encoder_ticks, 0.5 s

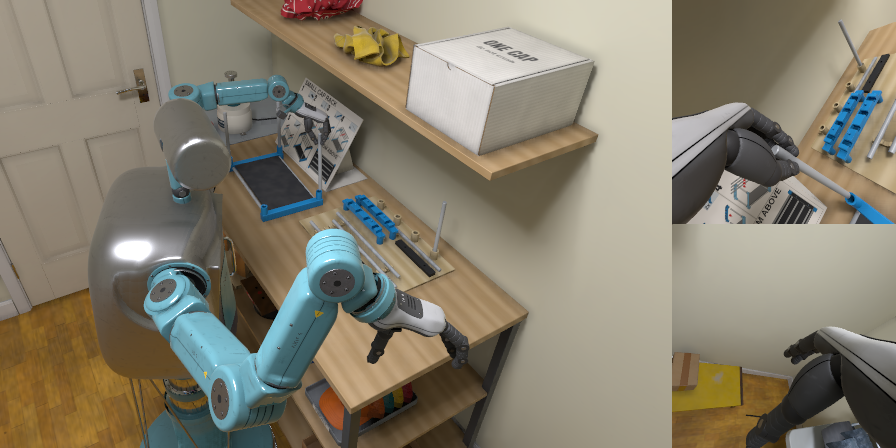R joints 119 64 -44 75 66 -115 9, 438 -514 512, 9 -1 -100, 98 -17 9, 96, tips 15 -12 123, 21 106 124, 4 106 125. L joints 57 104 -46 98 105 -49 -6, 440 558 262, 13 -2 -99, -99 3 -13, 2, tips 15 -38 124, 25 -56 125, 6 -54 125. Torso joints 309. Base. Camera 234 -960 1122, 14 77 -62, 99 -15 4
3405,2773,1548,2906,2802,737,2149,96,15,-12,123,21,106,124,4,106,125,2691,3236,1530,3158,3242,1490,1977,2,15,-38,124,25,-56,125,6,-54,125,309,0,0,2048

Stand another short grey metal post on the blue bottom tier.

3406,2773,1548,2906,2802,737,2149,96,15,-12,123,21,106,124,4,106,125,2681,3231,1525,3160,3228,1496,1984,0,18,-55,117,21,-44,120,5,-48,122,309,0,0,2048
